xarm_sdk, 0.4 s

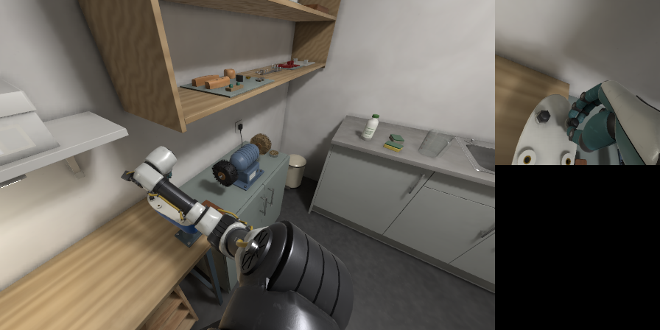R 552 -432 1024, 1 1 -100, 88 -48 1, 11, tips 14 32 124, 24 58 124, 6 58 126, -10 40 64, -21 39 58. Base. Camera 28 -86 1535, 31 -74 -60, -92 -39 1
arm.set_servo_cartesian([551.8, -432.2, 1024.3, 179.6, -0.7, 61.5])
arm.set_gripper_position(96)
arm.move_thumb(14.4, 32.1, 123.7)
arm.move_index(23.8, 57.7, 124.5)
arm.move_middle(6.2, 58.2, 125.5)
arm.move_ring(-9.7, 40.1, 63.9)
arm.move_little(-21.4, 39.3, 57.5)
base.move(0.0, 0.0, 0.0)

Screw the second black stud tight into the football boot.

arm.set_servo_cartesian([552.3, -431.8, 1024.4, 180.0, -0.2, 9.6])
arm.set_gripper_position(0)
arm.move_thumb(16.9, 45.2, 120.0)
arm.move_index(22.8, 52.4, 122.9)
arm.move_middle(5.5, 50.5, 122.3)
arm.move_ring(-9.7, 40.1, 59.6)
arm.move_little(-20.5, 39.8, 54.8)
